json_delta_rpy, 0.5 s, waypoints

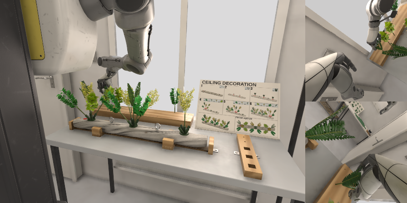R 762 118 126, 27 -5 -96, 20 98 0, 35, tips 13 14 134, 17 83 135, 7 47 76, -11 44 68. L 655 346 302, 13 23 -96, -88 48 -1, 38, tips 12 -13 134, 16 -88 135, 7 -47 81, -11 -43 71. Base. Camera -355 -355 397, 95 14 -27, 14 -99 0

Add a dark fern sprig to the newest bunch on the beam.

{"right": {"position": {"x": 9.6, "y": -6.4, "z": 68.1}, "grip": 0.18, "thumb": {"thumb_x": -0.1, "thumb_y": 7.9, "thumb_z": -0.7}, "index": {"index_x": 0.6, "index_y": -8.0, "index_z": -1.0}, "middle": {"middle_x": 0.0, "middle_y": 0.1, "middle_z": -5.6}, "ring": {"ring_x": 0.0, "ring_y": 1.2, "ring_z": -5.5}}, "left": {"position": {"x": -9.6, "y": 10.6, "z": -3.3}, "rotation": {"roll": 0.2, "pitch": 0.5, "yaw": 1.0}, "thumb": {"thumb_x": 0.0, "thumb_y": -0.3, "thumb_z": 0.0}, "index": {"index_x": 0.0, "index_y": -0.2, "index_z": 0.0}, "middle": {"middle_x": 0.0, "middle_y": -0.5, "middle_z": -0.3}, "ring": {"ring_x": 0.0, "ring_y": 0.0, "ring_z": -0.6}}, "base": {"forward": 0.0, "left": -0.1, "turn_left": 0.0}}
